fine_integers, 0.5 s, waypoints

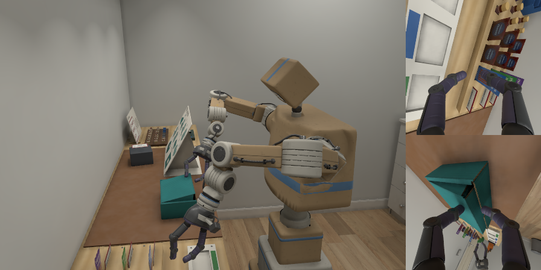R 432 -95 98, 50 45 -74, -86 25 -43, 31, tips 0 -25 146, 0 23 147. L 495 437 113, 51 25 -82, 76 32 57, 26, tips 0 22 146, 0 -21 146. Base. Camera 487 1186 693, -8 -95 -30, -100 9 -3
43167,-9539,9768,-15755,18163,113,3127,0,-2512,14637,0,2275,14651,49464,43710,11270,15005,22959,7333,2566,0,2158,14611,0,-2068,14635,0,0,0

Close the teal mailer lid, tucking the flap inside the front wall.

43021,-9605,9409,-15463,18944,611,2997,0,-2372,14609,0,2331,14663,49647,44637,11196,13768,23677,7483,2536,0,2161,14607,0,-2078,14630,22,39,-4
